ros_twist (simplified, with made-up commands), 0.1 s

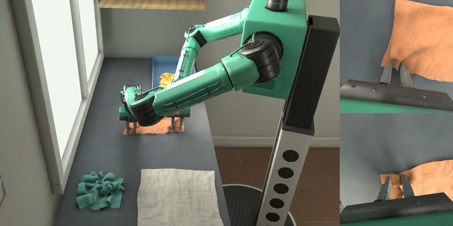R 402 -7 800, 2 0 -100, 92 39 2, 25. L 598 85 795, 5 2 -100, -92 -40 -5, 19. Base. Camera 74 1309 1782, 22 -80 -55, -96 -29 3

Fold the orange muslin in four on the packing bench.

right_twist: {linear: {x: -0.013, y: -0.006, z: -0.007}, angular: {x: 0.00, y: 0.00, z: 0.00}}
right_gripper: {position: 0.028}
left_twist: {linear: {x: 0.010, y: 0.006, z: -0.004}, angular: {x: 0.00, y: 0.00, z: 0.00}}
left_gripper: {position: 0.021}
cmd_vel: {linear: {x: 0.000, y: 0.000}, angular: {z: 0.00}}
